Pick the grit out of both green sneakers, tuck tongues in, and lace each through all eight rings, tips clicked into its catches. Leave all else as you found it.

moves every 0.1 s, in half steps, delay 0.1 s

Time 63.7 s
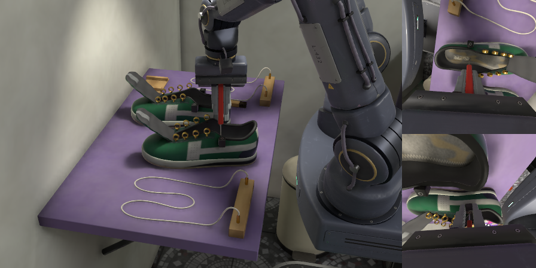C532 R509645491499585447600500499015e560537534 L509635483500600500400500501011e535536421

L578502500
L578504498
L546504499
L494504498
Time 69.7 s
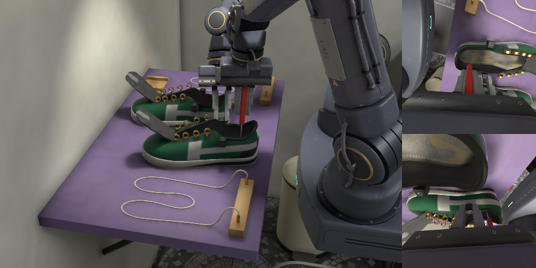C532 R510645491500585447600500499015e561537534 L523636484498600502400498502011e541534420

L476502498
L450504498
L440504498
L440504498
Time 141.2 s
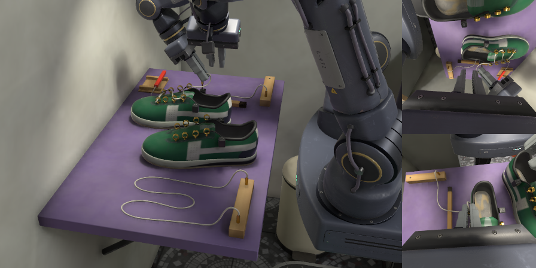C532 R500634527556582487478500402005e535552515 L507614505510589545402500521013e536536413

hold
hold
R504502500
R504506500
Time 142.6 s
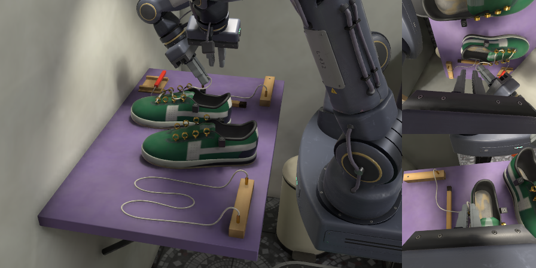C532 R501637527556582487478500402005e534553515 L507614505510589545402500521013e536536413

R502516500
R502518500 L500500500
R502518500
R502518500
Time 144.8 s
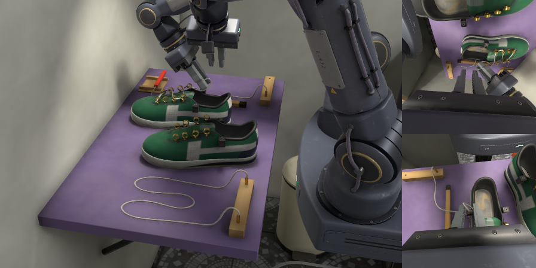C532 R501640528557581487478500402018e533554515 L506614505510589545402500521013e536536413

hold
R498500500500500502500
R492494501502500504500
R486474503503500510500
R482454505505502518500
R491442509506506528500 L496502500500502498500
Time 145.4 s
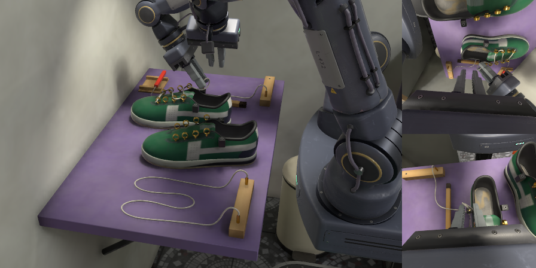C532 R498636528553584488478500402018e536551515 L506614505510589545402500521013e536536413

R507446516506512530500 L486506503502502496500
R534464528506528522500 L468516506505502492500
R559486538503542510500 L453522509507502489500
R578502546498552498500 L439528510509502487500
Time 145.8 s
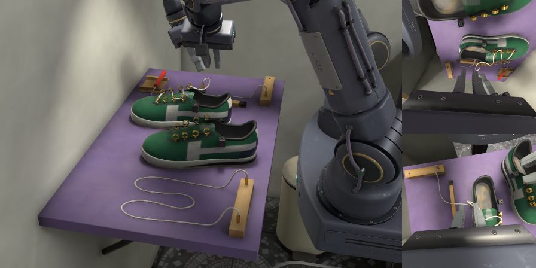C532 R502627532536592486464500407018e550540519 L502616506514587546403504523013e529540415

R586512548493554492500 L435530513511502485500
R588520548487554487500e523492538 L435532513511502485500
R583526542481550481500 L439530510509504487500
R579534538470548476500 L443530510509504489500
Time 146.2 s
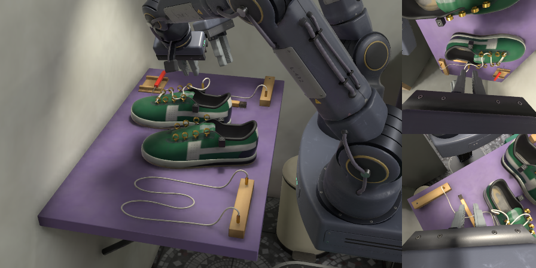C532 R519631542533588466432497427018e556538528 L488623509524582552404512525013e516550419

R573540533462544473500 L447530510509502489500
R570546529454540469500 L449530510509502489500
R564548525448538468500 L452528507507502491500
R554544522448534470500 L460526507508502493500
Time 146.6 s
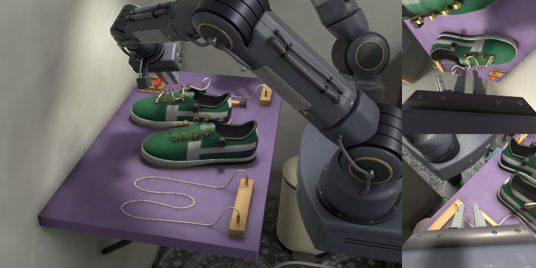C532 R533640549533567433412496452018e545549543 L477629511532577556406518528013e506561422

R543536519456526475500 L468522504506502494500
R531526514471518482500 L478514502504502496500
R521516507483512489500 L488506501
R510506501492504497500 L498502500502500500500
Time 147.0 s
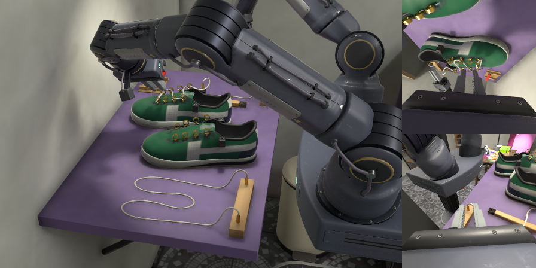C532 R541647553528540413405500470018e538563556 L470633513535574558407521530013e501567424

L500500498
hold
hold
hold
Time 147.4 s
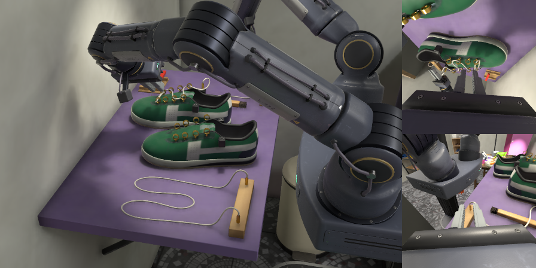C532 R542647553527537411405500470018e538564557 L470634513535573558407521530013e501567424

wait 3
R504502494
R505508486
R506514477
R508516473 L502498496
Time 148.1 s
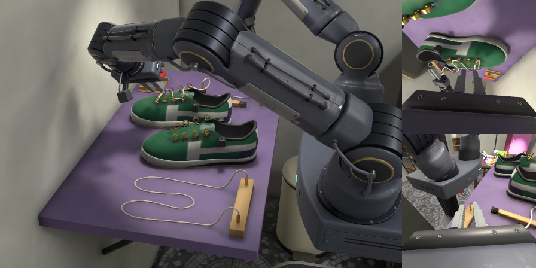C532 R542648551527537411405500470018e538564557 L470634513535573558407521530013e501567424

R510516471
R508512473
R507508481
R505506488
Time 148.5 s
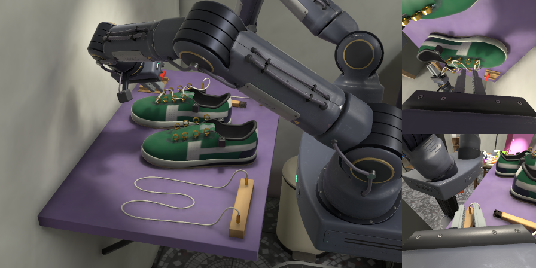C532 R544652546527537411405500470018e537565556 L470634512535573558407521530013e501567424

Re491504493
hold
hold
hold
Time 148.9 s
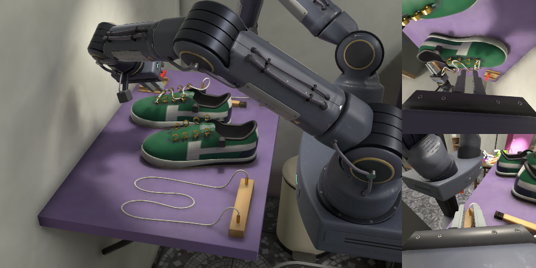C532 R544652545527537411405500470018e536565555 L470634512535573558407521530013e501567424

R502498498500500500482
hold
hold
hold
hold
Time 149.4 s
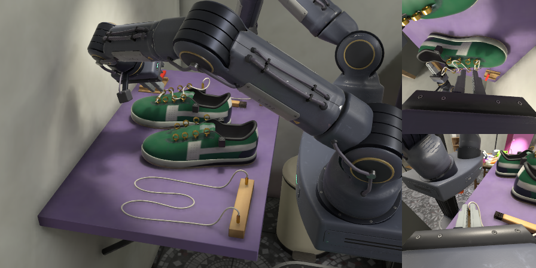C532 R544652545527537411405500470005e536565555 L470634512535573558407521530013e501567424

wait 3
R502488498
R502476498
R498458500502496502500
R490450501504488506500
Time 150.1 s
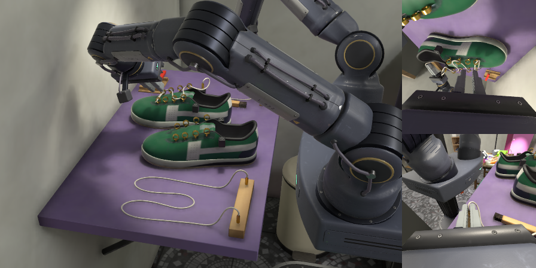C532 R544648545528538412405499470005e538561553 L470634513535573558407521530013e501567424

R470456506511468517500
R451466510518448529500
R435472515523434536500
R427474517527426540500
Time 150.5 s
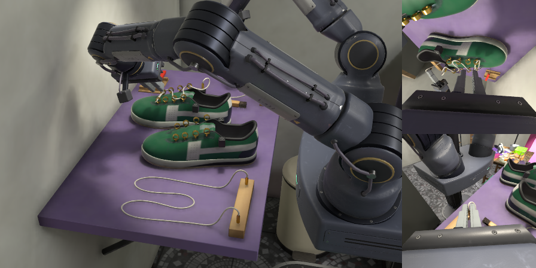C532 R534640547546554430421489440005e541553544 L470634512535573558407521530013e501567424

R423476520527426542500e504474442
R419474520527424544500
R417476518523428542500
R415480512517428541500
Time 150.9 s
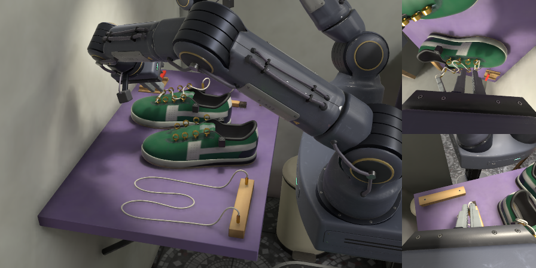C532 R517635552553580471468487406005e543547533 L470634512535573558407521530013e501567424

R412482506509428541500 L502498500
R410484499501426542500
R407488491491426541500
R407494485481426538500
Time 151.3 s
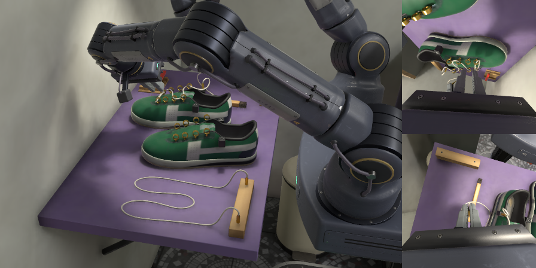C532 R498632552535594496524487404005e545545530 L470634512535573558407521530013e501567424

R404498479475424536500
R406500473470424534500
R407498469468424534500e476526524
R407498469468424534500
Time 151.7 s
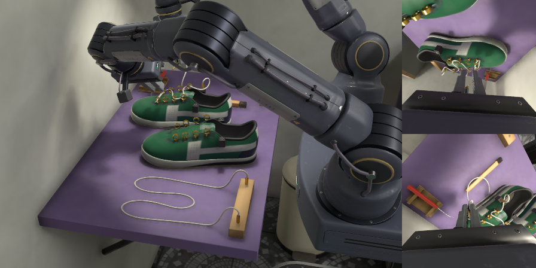C532 R480632548517598492568483429005e543547534 L470634512535573558407521530013e501567424

R425498465474434528500 L504502498
R443500460480444522500 L504506498
R478502451489462509500 L506514498
R510506445498480498500 L510520497
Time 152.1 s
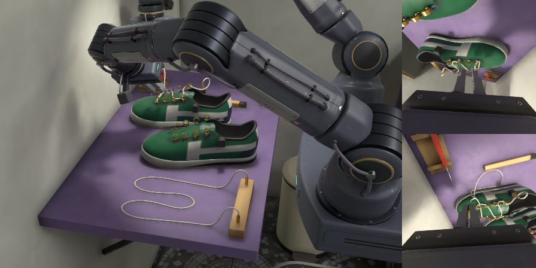C532 R466632539506598479595488472005e537554538 L470635512535573558407521530013e501568423

R536508441507496487500 L512524497
R548510440511504483500 L510526497
R545516451515504483500 L508522497
R535522463515502487500 L506514498
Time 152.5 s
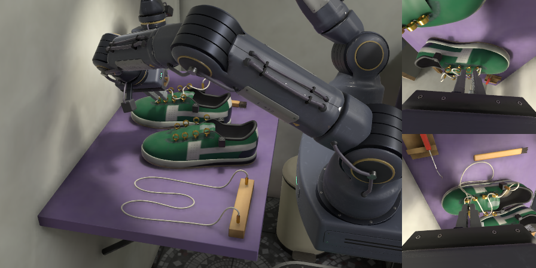C532 R473634529514598484594482472005e538551533 L472640512535573558407521530013e500568423

R523524480511500491500 L504506498
R511518491508498495500
R504510498
R502502500502500500500 L502498500
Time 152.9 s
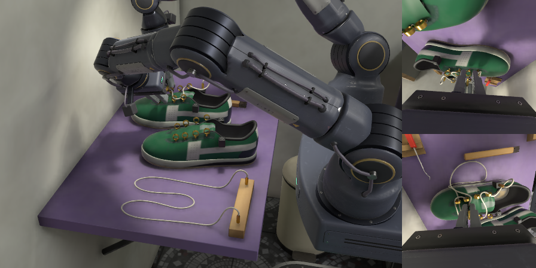C532 R476639525520598492593479471005e537551528 L472641512535573558407521530013e500569423

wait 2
R502498498
hold
R504504496498500500500
R504510494496500502500 L504500502
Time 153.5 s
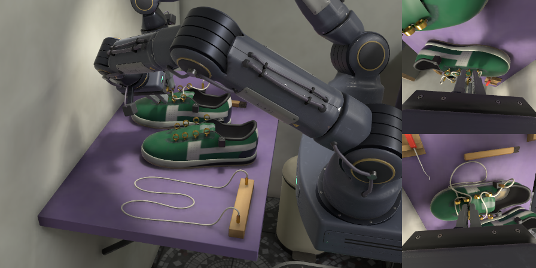C532 R476639525520598493593479470005e537551528 L472641512535573558407521530013e500569423

R503512490492502503500 L504504502
R501510486490504503500 L506510502
R499510484490504503500 L506512502
R499508484492502503500 L506512502
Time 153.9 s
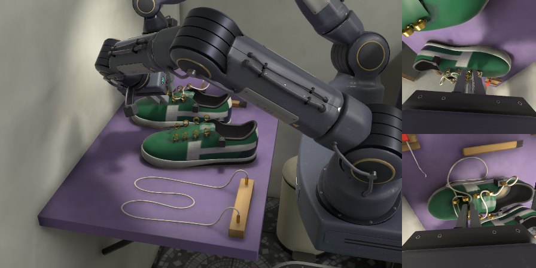C532 R476642523518597487593479470005e537552529 L473643512535573558407521530013e500570423

R499504484498500502500 L506510500
R499502486506498500500 L504508500
R499500488508498497500 L504504500
R502500494506498498500 L502502500
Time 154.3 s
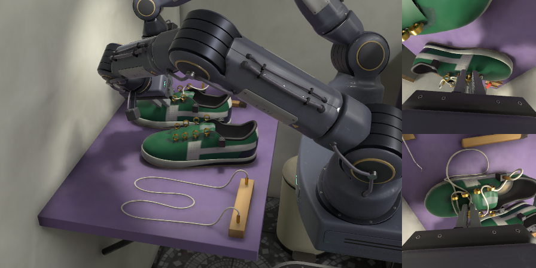C532 R476643520518597486593479470005e536552528 L474645512535573558407521530013e499570423

hold
R502498498502500500500
hold
hold
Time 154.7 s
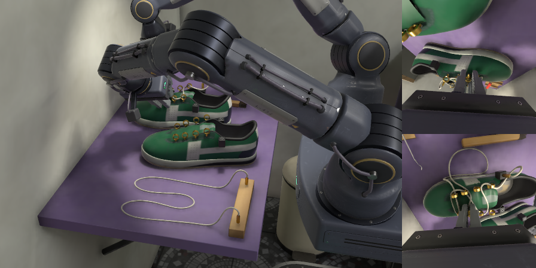C532 R475643519519598489593479470005e536552526 L474645513535573558407521530013e499570423

L502498500500498500487
hold
hold
L502500498
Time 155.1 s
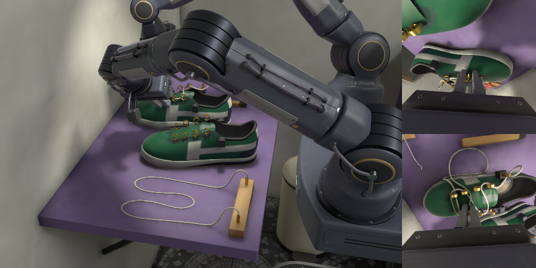C532 R475643519519598489593479470005e536552526 L474645513535573559407521529013e499570423

hold
hold
R502498500
L502498500
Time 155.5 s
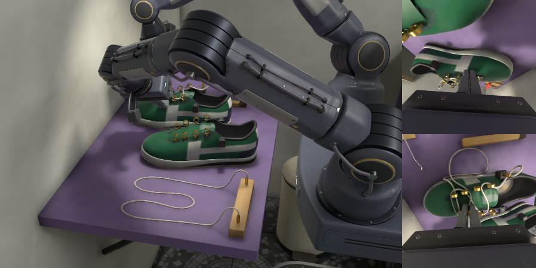C532 R475643519519598489593479470005e536552526 L474645513535573559407521529002e499570423

hold
hold
hold
R502498500500500500510
R502498500500500500508
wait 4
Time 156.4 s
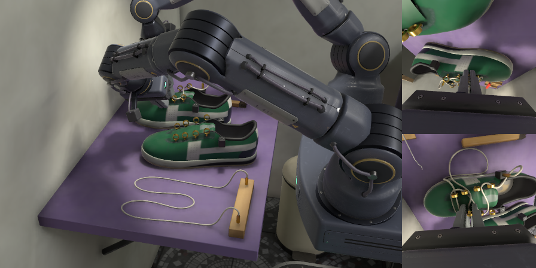C532 R475643519519598489593479470013e536552526 L474645513535573559407521529002e499570423

R502498500 L502498498498502500500
R500492500 L499498492490504503500
R500484502 L499500486480506505500
R498478504 L496498476473508510500
R499476508496498500500 L492494467465508513500
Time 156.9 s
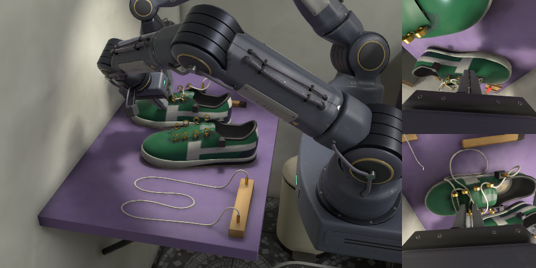C532 R475640520519598489593479470013e536552527 L473646510534581548407521531002e501568427

R502474526488496501500 L491482461461502515500
R505476546480496503500 L493468462461496517500
R510476559474494504500 L491450463469494520500
R510478561474494504500e508508552 L485438463484494521500
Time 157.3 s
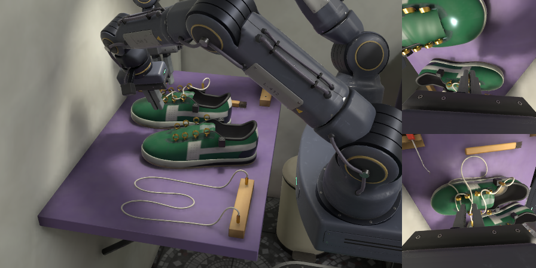C532 R476636528518596478594477476013e539551535 L471640502523594526405517525002e508559433

R508480558476494502500 L475420464504494524500
R508482550478494502500 L467406466522496524500
R507484546480494503500 L461398467532498526500
R507484542482496503500 L464404471534500524500
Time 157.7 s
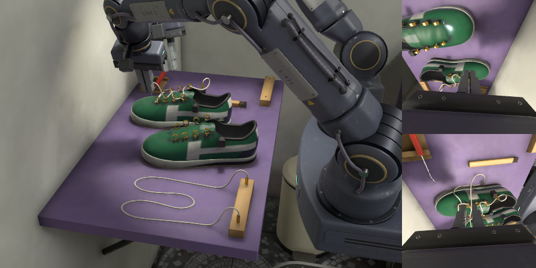C532 R477632539517591463596476484013e540554544 L464622495506593536403498522002e516549421

R504488530486498501500 L474426480525500516500
R503494516492498501500 L490462495513498507500
L508500525502494496500
L528524554493490484500
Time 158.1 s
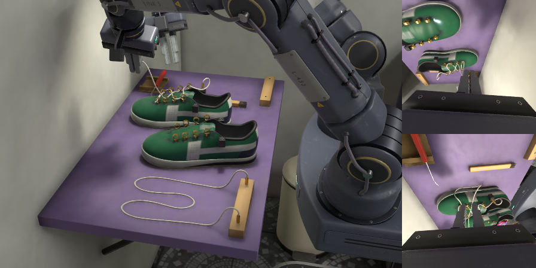C532 R478631544517589457596475487013e540556548 L461612495500588547403489520002e519547416

L542542575488486477500
L546548585486484475500
L549550589484484475500
L549552589484486475500
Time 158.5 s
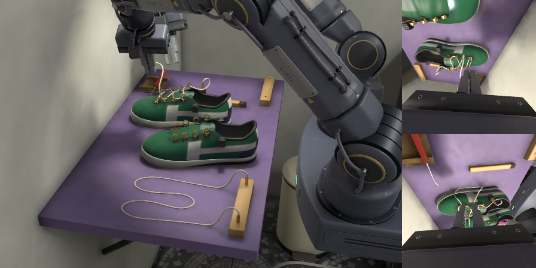C532 R478631544517589458596475487013e540556548 L470622511511592538401508509002e515552431

R504504496 L542552583488492477500
R504508494 L533550574493498480500
R505514490 L525550564497508484500
R507518487 L518546555501514490500
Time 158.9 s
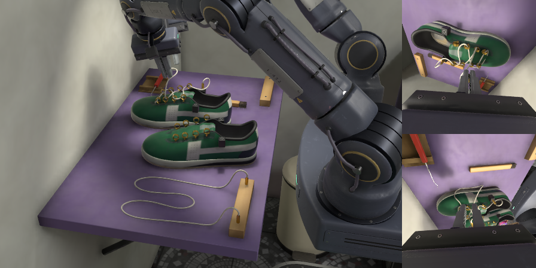C532 R478632543517589458596476487013e540556548 L477633528524592532403523507002e511563448

R507522485 L508532533504512496500
R507522485 L505518518502506498500
R507520487
R505514492
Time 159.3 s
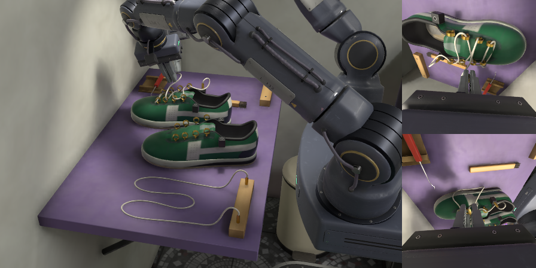C532 R479637540517589458596475487013e540556548 L478638533528591531404525512002e509570453

hold
R502500496 L502498498
hold
R502498498
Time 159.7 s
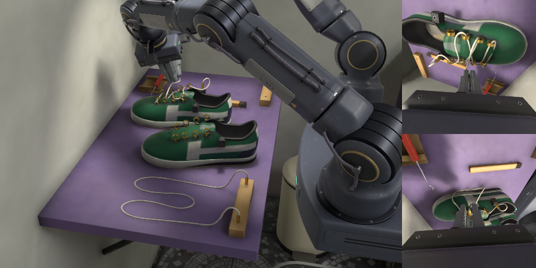C532 R479638540517589458596475487013e540556548 L478638533528591531404525512002e509570453

hold
R502498500500500500487
R502498498
hold
hold
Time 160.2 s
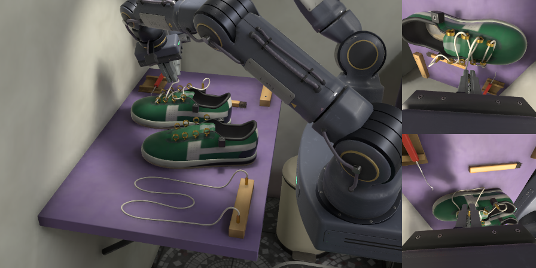C532 R479638540517589457596475487005e540556548 L478638533528591531404525512002e509570453

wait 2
L502498498502502500510
L502498498502502500506
L502498498500500500500
hold
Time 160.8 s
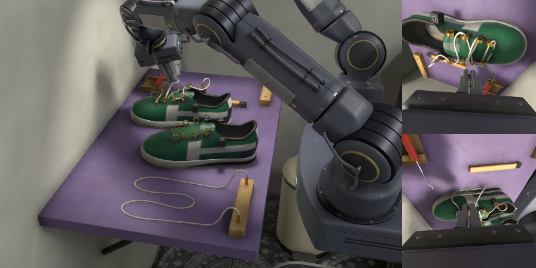C532 R479638540517589458596475487005e540556548 L478638533528591532404525513012e509570453

L499496490
L496490476
L506486466494502502500
L525488462484506503500
